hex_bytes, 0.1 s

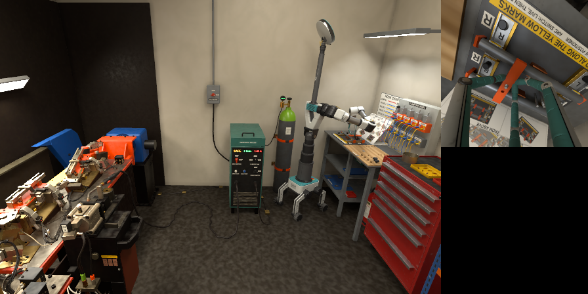R 1531 913 2738, 21 98 2, 1 -2 100, 12, tips 0 -28 198, 4 3 199, -3 3 198. Base. Camera 1830, 0 36 93, 100 0 0

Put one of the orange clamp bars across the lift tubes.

804800813800800800D41800800800800800800800800800800800800
